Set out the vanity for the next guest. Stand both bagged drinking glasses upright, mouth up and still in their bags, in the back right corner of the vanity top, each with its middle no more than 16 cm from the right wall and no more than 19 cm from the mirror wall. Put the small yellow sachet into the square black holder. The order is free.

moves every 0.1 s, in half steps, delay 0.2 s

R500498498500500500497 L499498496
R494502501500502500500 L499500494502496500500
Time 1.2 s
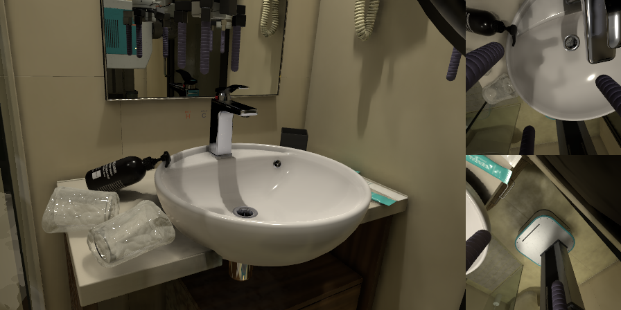C518 R626512420500600500587500550116e598400338 L487515434500600500587500550116e502427339

R488510509499506502489 L494504493504492499500
R474524522497514505500 L485508487505484497500
R458538539496522507490 L477514483507476494500
R448548549496528507500 L472518478509470494500
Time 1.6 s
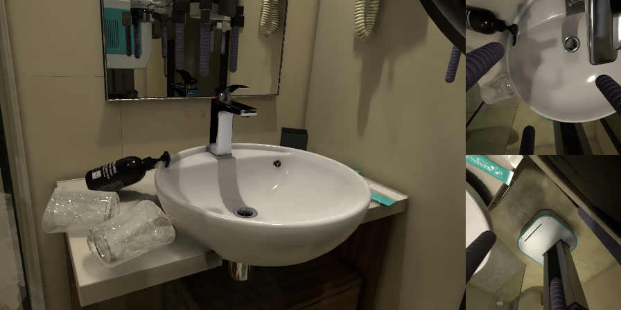C518 R624514421499600499588502547105e598400340 L487516433501600502584499554116e502426338

R442554553496530509491e482528582 L470520476511466493500
R441554553496530509500 L469520474511466493500
R439554553494532510490 L469518474511466493500
R439554555496532511500 L469518474511466493500
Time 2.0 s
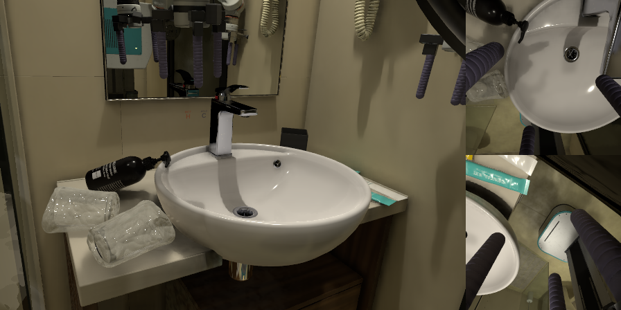C518 R612525433492600496596509527086e596404356 L480521429504599509569490572116e499422333

R439554555496532511491e489540576 L470518476511466493500
R441554557496532509500e486546573 L469518474511466493500
R439554557496530509490e492548570 L467520475511466493500
R439554555496530511500e495550567 L468520477509466494500
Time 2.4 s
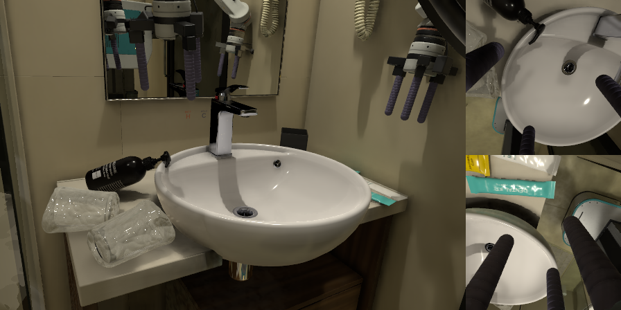C518 R600536444485599494599515505066e594412372 L474525424506598518550482585116e496419328

R441552557496532511495e494554563 L470518476509466494500
R449550553498532511500e494550555 L469518474511466493500
R460544546502532510500 L467518475511466493500
R474534537506532509500 L467520473509466494500
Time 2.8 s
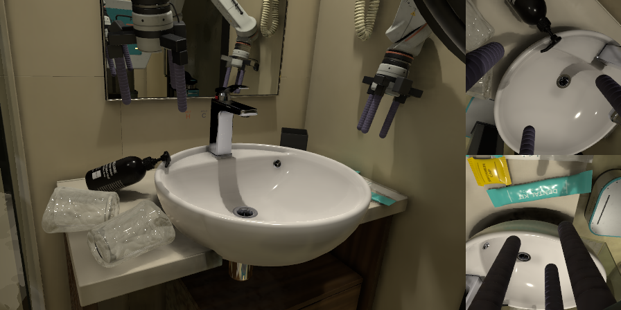C518 R586551459476597494595522478051e592423387 L466530419504596528521472594116e494416323

R490528527510534508500 L465522471507466494500
R501524522512534506500 L462526470503466497500
R505522519514532505500 L457532465498466499500
R505522521514532505500e497510507 L454536463491466498500
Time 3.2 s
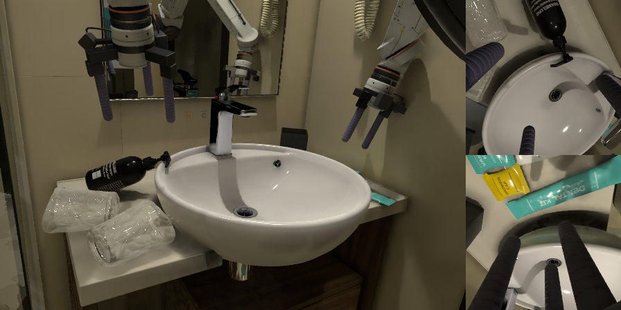C518 R581559467470595504585529456051e592428393 L458535414501594534494466594116e491415320

R505522521512532506500e498510509 L453538464489464498497
R505522521512532506500e505510511 L450538462490464500500
R507522519514532505500e509508512 L452538460490466500496
R507520519514532505500e509510514 L456538463490468500500
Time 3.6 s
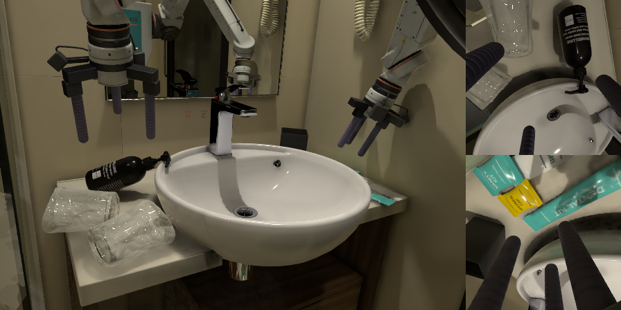C518 R582564472469593520571536440051e593430395 L447544406494596528468472591116e493418324

R508520519512532506500 L457542465492468500500
R507522519512532506500 L463554476492474500500
R508520517511530504500 L473566490494484499500
R507516511509522502500 L481560498498492500500
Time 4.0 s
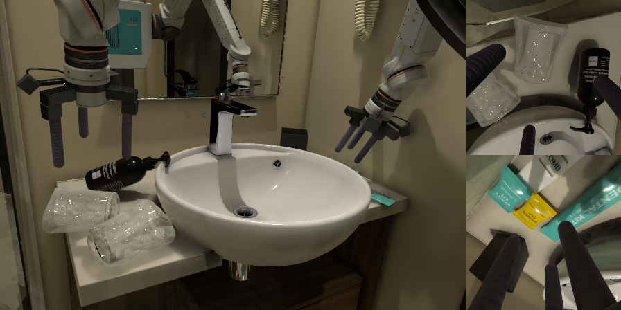C518 R583569476473589536553545428051e596431397 L437553398489598519447478582112e494423331

R504508507507514503500 L490544502
R503502503504508501500 L498524500
R502498500
L501498498
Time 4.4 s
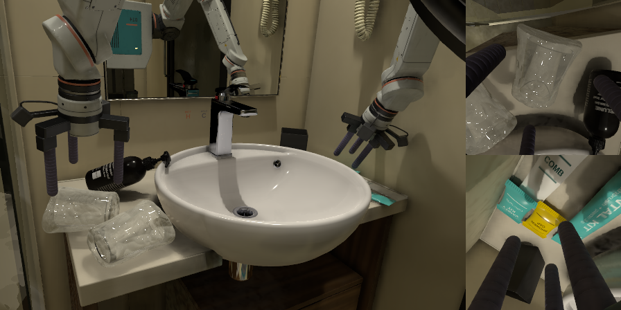C518 R584573479477587544540550423051e594433399 L434566399488598516442480579112e490432338

hold
hold
hold
hold
R501498496 L501496498
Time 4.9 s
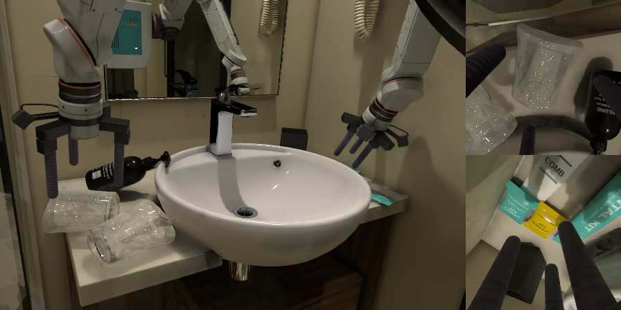C518 R584573479477587545540550423051e593434398 L434566399488598516442480579112e490433338

hold
L501496498
hold
hold
R494504510 L498506499499500504500
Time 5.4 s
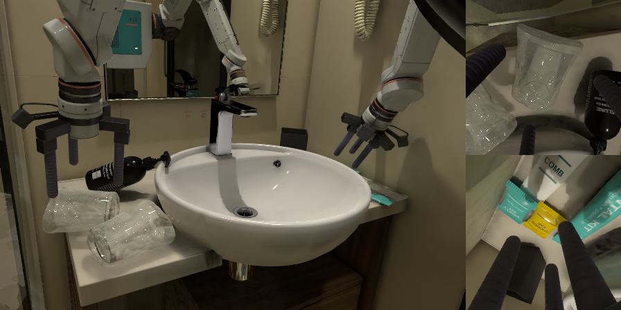C518 R584573479477587545540550423051e593434398 L434566398488598516442480579112e490433338

R487512524 L494514501499500506500
R479526540 L491532506499498506500
R471536552 L488548509499498506500
R476536545 L489558507
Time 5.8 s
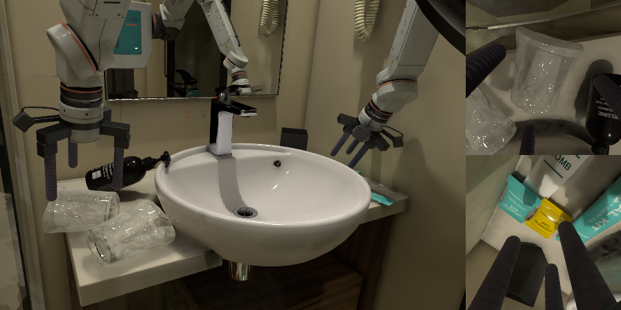C518 R582575483478587545540550423051e594436400 L433568399485598516443478579112e491434340

R484532528 L489556507500500502500
R493526512 L492546502
R498522500 L494532501
R500516498 L496518501
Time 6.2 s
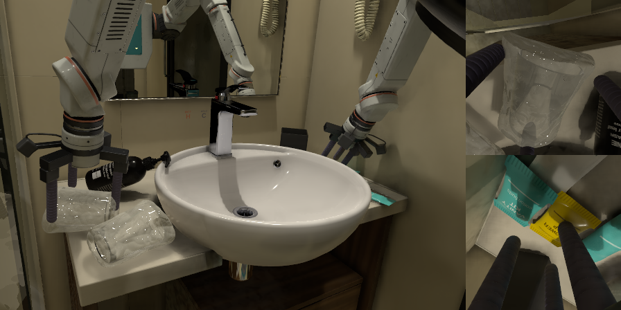C518 R578583492478587544540549423051e597445408 L430580401483597515443478579112e489444345

R500510498 L498510500
hold
L500500498
hold
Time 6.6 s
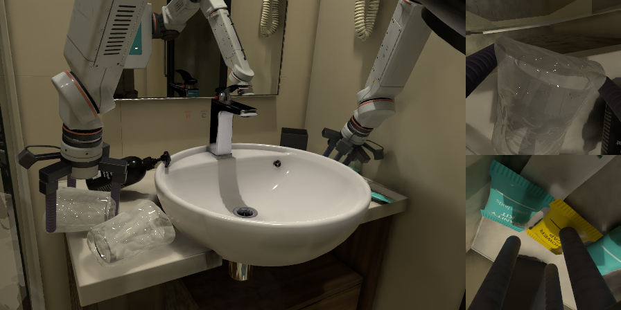C518 R577587493478587544540550423051e595449409 L429586402483597515443477579112e487448347

R501498496500502500460 L501498498500500502460
R501500496500502500460 L501498498500500502460
R501500498500500500460 L501498498500500500460
R501498498500500500460 L500498498500500500490
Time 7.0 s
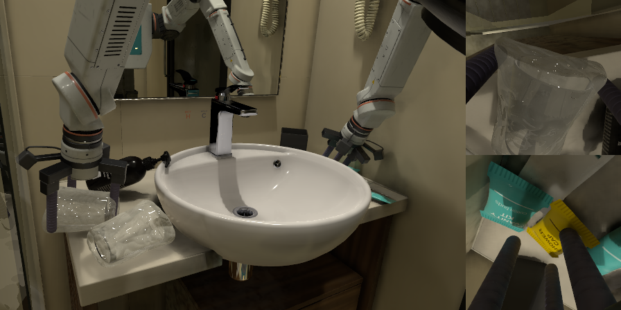C518 R577587493478587545539550423051e595449409 L429586402482597515443477579098e487448347

R501498496500500502476 L500498498500500500490
L501498498500500500490
L502498500500500500490
hold
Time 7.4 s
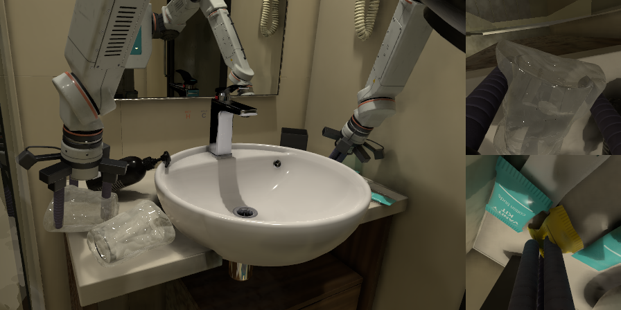C518 R577586493477586545539550423009e595449409 L429586401482597515443477579079e487449347

hold
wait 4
R501502496 L500496500
R499492494 L500488500
R494478491 L501474498
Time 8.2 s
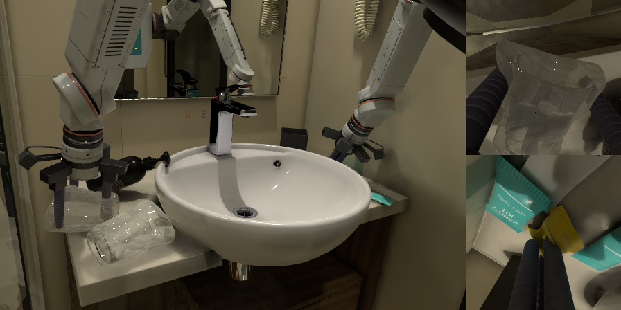C518 R577586493477586545539550423009e595449409 L429586402482597515443477579078e487449347

R484452492e507470488 L501454498
R475430491e496460474 L503440497
R471430492500500498500 L508438498502504501500
R469440497 L515446501505506503500
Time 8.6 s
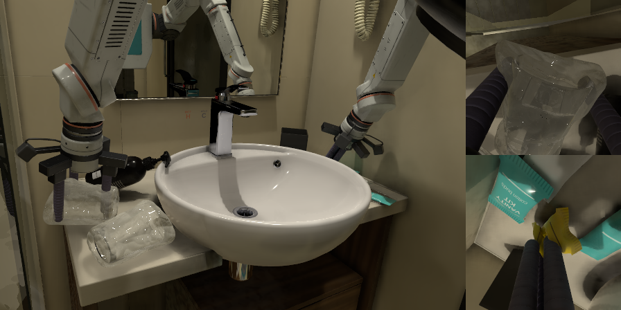C518 R575581493477586545539550423009e596444407 L429581402482597515443477579078e489445346

R462444505498500499500 L520452506505510505500
R456442512 L533450509506516509500
R450440516496502499500 L546444512509520512500
R455446527493502497500e427540468 L552442512511522514500
